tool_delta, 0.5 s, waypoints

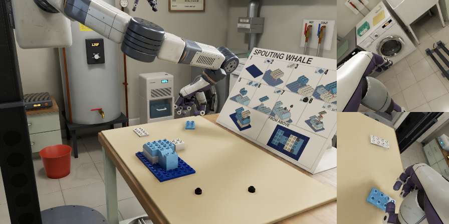R 74 346 1003, -3 100 0, -100 -3 8, 14, tips 17 27 107, 17 67 108, 6 43 74, -10 40 66, -21 39 60. L -118 -10 1642, 0 100 0, -89 0 -45, 96, tips 15 12 123, 21 -106 124, 4 -106 125, -13 -107 122, -28 -104 102. Base. Camera 390, 0 31 95, 100 0 0

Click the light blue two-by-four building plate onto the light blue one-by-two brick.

R502496531500498499501t500500500i500500500m500500500r500500500l500500500 L500500500
